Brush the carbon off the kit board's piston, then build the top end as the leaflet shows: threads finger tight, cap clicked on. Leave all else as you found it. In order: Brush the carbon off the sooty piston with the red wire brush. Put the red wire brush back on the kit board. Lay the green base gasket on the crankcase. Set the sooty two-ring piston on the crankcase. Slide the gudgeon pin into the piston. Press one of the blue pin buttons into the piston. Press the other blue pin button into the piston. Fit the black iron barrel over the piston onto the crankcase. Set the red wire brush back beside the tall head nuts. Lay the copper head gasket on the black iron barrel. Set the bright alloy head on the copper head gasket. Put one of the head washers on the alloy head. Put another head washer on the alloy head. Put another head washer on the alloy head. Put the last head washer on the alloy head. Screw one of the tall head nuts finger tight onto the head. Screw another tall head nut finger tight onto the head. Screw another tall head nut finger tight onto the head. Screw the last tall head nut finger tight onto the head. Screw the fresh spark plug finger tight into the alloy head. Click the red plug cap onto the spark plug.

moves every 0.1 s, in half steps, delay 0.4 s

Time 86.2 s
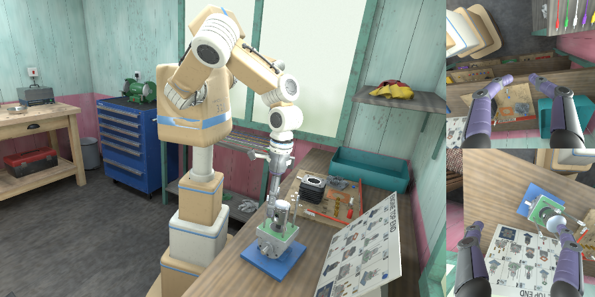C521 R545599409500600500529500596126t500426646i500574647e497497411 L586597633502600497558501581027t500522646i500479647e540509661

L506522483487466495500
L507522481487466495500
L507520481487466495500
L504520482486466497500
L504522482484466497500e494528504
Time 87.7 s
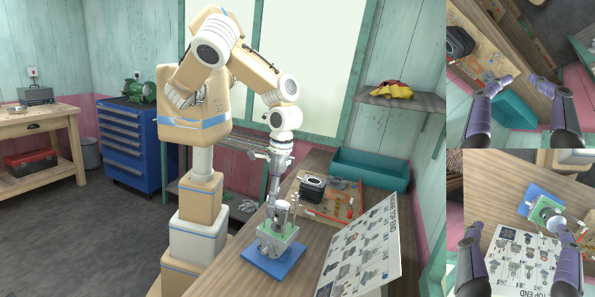C521 R545599409500600500529500596126t500426646i500574647e497497411 L594618617526592472468536587027t500522646i500479647e536532669

L509522480478470503500
L509524480477470505500
L510522478477470505500
L512522479476470507500
L512522479476472507500
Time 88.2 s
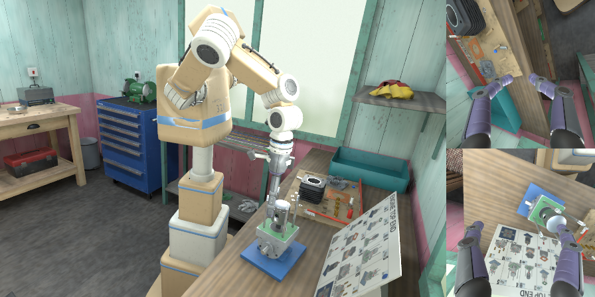C521 R545599409500600500529500596126t500426646i500574647e497497411 L598624611534587464443549566027t500522646i500479647e536539669

L512522479477472505500
L511522476477470505500
L511522476476472507500
L512522477474474508500
L513522475474474508500
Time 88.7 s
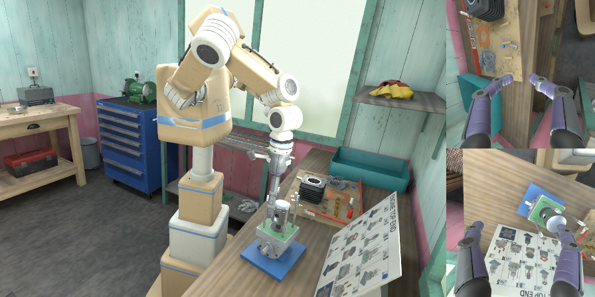C521 R545599409500600500529500596126t500426646i500574647e497497411 L602631605540580456425556535027t500522646i500479647e535549668

L513522475474474508500
L512522477474476508500
L513522475473476510500
L514522473473476510500
L516522474473476510500
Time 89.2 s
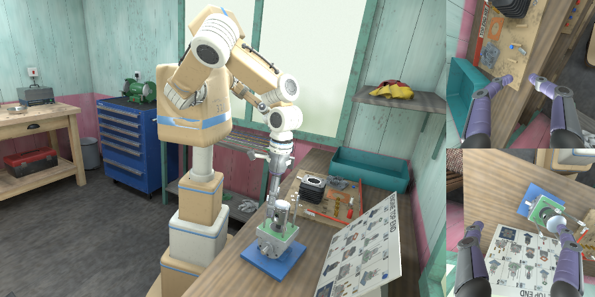C521 R545599409500600500529500596126t500426646i500574647e497497411 L606638599547572449416555501027t500522646i500479647e533563665

L514522473473478512500
L514522473473478512500
L514522473471478511500
L512524470471480511500
L512524470470480513500
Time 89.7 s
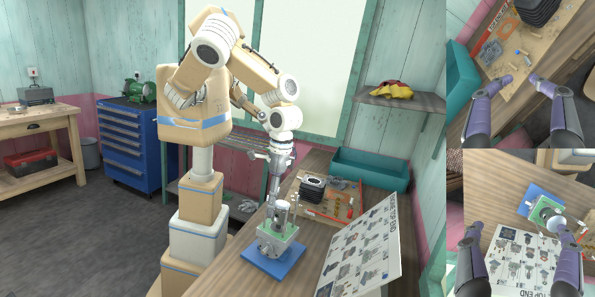C521 R545599409500600500529500596126t500426646i500574647e497497411 L611645592553563444415543469027t500522646i500479647e531576659

L512522470472482513500
L512520472473482512500
L511518476475484510500
L507514481480488508500
L503508486488492504500
